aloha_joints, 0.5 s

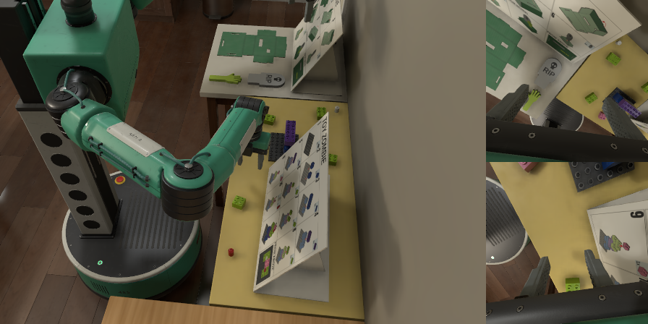R joints 98 44 -109 118 -93 75 0, 502 -179 79, 2 0 -100, 96 -29 2, 52. L joints 113 39 -100 79 -73 99 -120, 664 271 325, -1 0 -100, 35 -94 0, 110. Torso joints 550. Camera 485 -1036 1061, 0 66 -75, 100 0 0
[1.978, 0.689, -1.739, 1.382, -1.276, 1.721, -2.094, 1.00, 1.704, 0.770, -1.905, 2.052, -1.619, 1.308, -0.006, 0.47, 0.550]

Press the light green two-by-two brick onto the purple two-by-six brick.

[1.979, 0.687, -1.738, 1.378, -1.276, 1.723, -2.096, 1.00, 1.699, 1.011, -1.990, 2.149, -1.699, 1.272, -0.022, 0.47, 0.549]
